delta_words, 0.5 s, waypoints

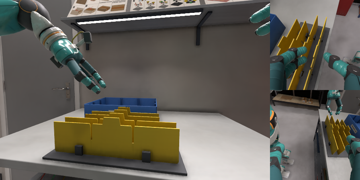R 193 -80 127, -82 52 25, 16 -20 97, 126, tips 0 -75 146, 12 74 147, -12 74 147. L -109 16 347, 63 77 13, 10 9 -99, 34, tips 0 26 146, 12 -25 147, -12 -25 147. Base. Camera 238, 0 7 100, 100 0 0

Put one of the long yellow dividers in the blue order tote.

R right 0 L right 30 down 54 away 8 tipnear 1 cw 11 tipleft 4 open 1t500501501i500500500m500500500
